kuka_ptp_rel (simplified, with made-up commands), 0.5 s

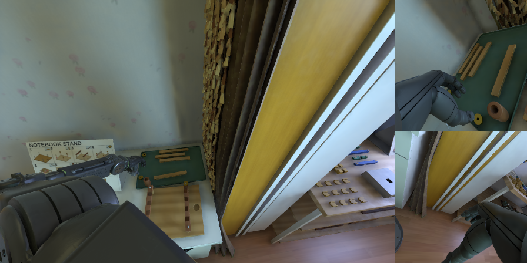R joints -25 38 -33 86 -10 -16 42, 222 -260 734, -9 -3 -100, 95 29 -10, 81, tips 13 -10 103, 18 89 104, 3 90 105, -11 90 102, -24 88 86. L joints -35 58 2 80 54 -16 16, 310 559 867, 0 -1 -100, -95 -30 1, 34, tips 13 -16 105, 20 -63 106, 5 -63 105, -8 -34 55, -18 -33 50. Torso joints 923. Base. Head 35 45. Camera 117 49 1596, 58 41 -70, 58 -81 0

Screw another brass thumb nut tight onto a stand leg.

L: PTP_REL {A1 7.00, A2 -6.29, A3 -0.39, A4 -8.04, A5 -5.83, A6 -0.33, A7 1.74}
